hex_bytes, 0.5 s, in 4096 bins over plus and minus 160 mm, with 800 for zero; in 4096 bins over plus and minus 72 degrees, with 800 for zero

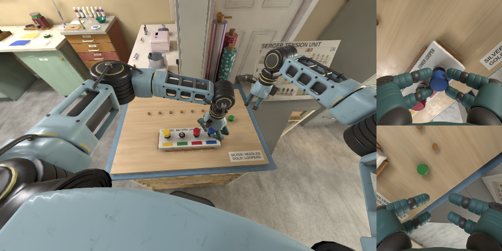R 297 443 405, 0 100 0, 59 0 81, 28, tips 19 -22 109, 19 22 109, -19 22 109, -19 -22 109. L 103 488 283, -1 100 0, 67 0 -74, 20, tips 19 18 109, 19 -18 109, -19 -18 109, -19 18 109. Base. Head 15 57. Camera 561, 0 84 55, 100 0 0

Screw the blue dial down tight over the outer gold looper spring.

800800800800800800BF98008008008008008008008008008008008007FA7FB80080D8021A1D1A800800800800800800800800800800800800800800800800800
